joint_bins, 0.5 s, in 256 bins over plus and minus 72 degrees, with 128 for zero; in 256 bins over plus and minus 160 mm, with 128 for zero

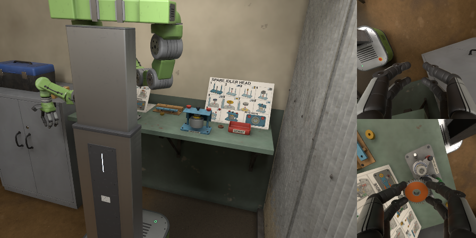R joints -48 21 47 46 116 152 6, 430 193 168, 0 -1 -100, -93 37 0, 38, tips 19 -27 146, 18 28 146, -18 27 146, -18 -27 146. L joints 80 -14 44 72 136 125 -54, 146 572 -12, 0 0 -100, 34 94 0, 24, tips 19 20 146, 18 -20 147, -18 -20 147, -18 19 147. Torso joints 746. Base. Camera -989 -559 626, 89 25 -37, 28 -96 4

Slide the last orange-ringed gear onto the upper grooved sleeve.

121 140 111 129 136 119 144 47 128 127 129 128 129 128 128 128 128 128 127 128 128 128 128 128 128 128 128 47 128 128 128 128 128 128 128 128 128 128 128 128 128 128 128 128
